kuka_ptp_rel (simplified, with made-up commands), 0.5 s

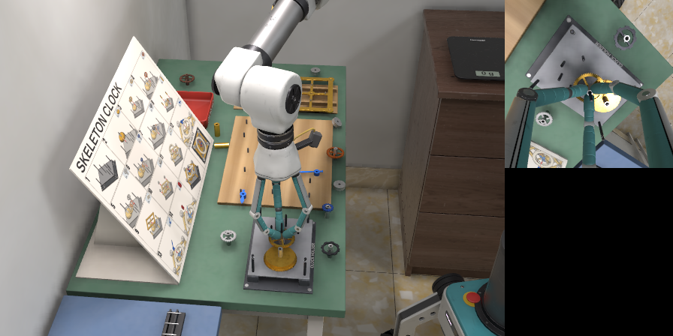R joints 102 9 -112 64 -70 73 145, 605 81 62, -4 6 -100, 8 100 6, 3, tips 0 -8 199, 8 4 199, -6 4 199. Torso joints 308. Base. Camera 770 931 946, -10 -76 -65, -99 15 -2

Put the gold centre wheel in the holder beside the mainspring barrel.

PTP_REL {A1 -0.20, A2 -0.10, A3 -0.03, A4 -0.26, A5 -0.06, A6 -0.09, A7 -0.13}
GRIP(0.0)
SET_thumb({thumb_x -0.5, thumb_y -3.3, thumb_z 0.8})
SET_index({index_x 6.8, index_y 4.1, index_z 3.1})
SET_middle({middle_x -6.2, middle_y 2.6, middle_z 3.0})
